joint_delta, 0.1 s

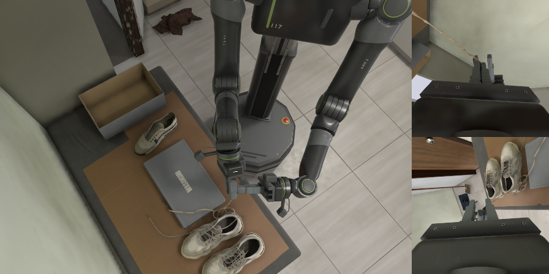R joints 29 -5 98 5 -84 72, 649 -110 360, 64 22 -73, -64 -37 -67, 24. L joints 35 -7 52 96 -64 25, 634 -86 356, 26 -96 11, 51 23 83, 2. Torso joints 923. Camera 902 -157 1381, -38 -6 -92, -19 98 2

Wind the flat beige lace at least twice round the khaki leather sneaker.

R500500501500499500500 L500500500500500500498
